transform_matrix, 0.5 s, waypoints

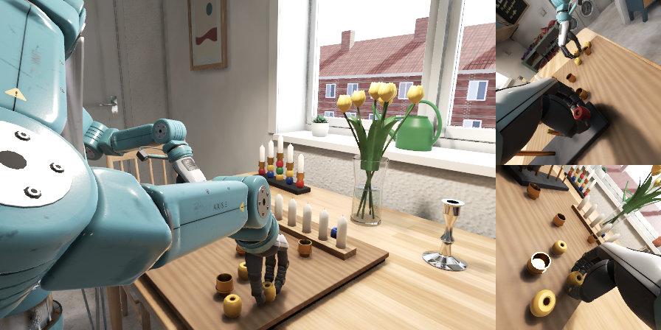R 344 -341 40, 0 -1 -100, 94 35 0, 25, tips 15 27 124, 24 67 125, 6 67 125. L 382 -12 73, 0 0 -100, -18 98 0, 23, tips 15 -28 124, 24 -66 125, 6 -66 125. Base. Camera 19 -706 374, 60 77 -23, 79 -62 0
right matrix: -0.349 0.937 0.001 0.344 0.937 0.349 -0.007 -0.341 -0.007 -0.001 -1.000 0.040; gripper: 0.025; thumb: 0.015 0.027 0.124; index: 0.024 0.067 0.125; middle: 0.006 0.067 0.125
left matrix: -0.984 -0.177 -0.001 0.382 -0.177 0.984 -0.004 -0.012 0.002 -0.004 -1.000 0.073; gripper: 0.023; thumb: 0.015 -0.028 0.124; index: 0.024 -0.066 0.125; middle: 0.006 -0.066 0.125
base: 0.000 0.000 0.000

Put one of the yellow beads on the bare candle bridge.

right matrix: -0.348 0.937 0.002 0.344 0.937 0.348 -0.006 -0.341 -0.006 0.000 -1.000 0.057; gripper: 0.006; thumb: 0.016 0.046 0.118; index: 0.023 0.057 0.123; middle: 0.006 0.059 0.122
left matrix: -0.984 -0.177 0.001 0.382 -0.177 0.984 -0.005 -0.013 0.000 -0.005 -1.000 0.062; gripper: 0.007; thumb: 0.016 -0.041 0.121; index: 0.023 -0.060 0.124; middle: 0.006 -0.060 0.123
